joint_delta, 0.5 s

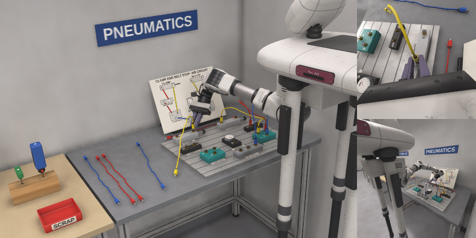R joints -21 105 126 67 84 103 31, 815 85 86, -26 66 -70, 93 37 1, 14. Torso joints 677. Base. Camera -708 1072 892, 79 -47 -39, -53 -85 -6

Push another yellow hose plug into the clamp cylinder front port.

R502492503496503494498486 B500500500
